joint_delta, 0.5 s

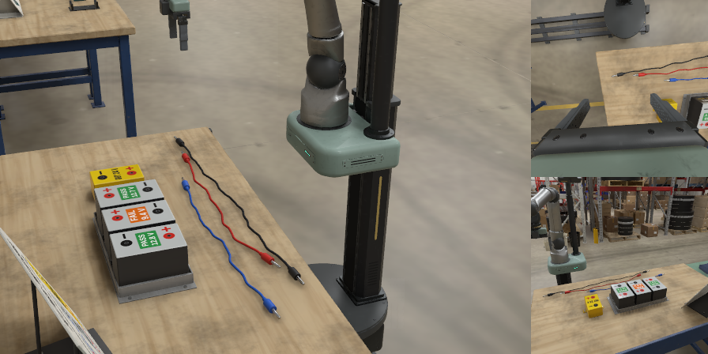R joints -38 7 -56 99 6 76 -19, 455 -97 1173, 0 0 -100, 0 100 0, 110. Torso joints 520. Base. Camera 935 1933 1824, -30 -83 -46, -94 34 0

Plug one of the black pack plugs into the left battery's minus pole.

R502501499499502500497500 B500587501
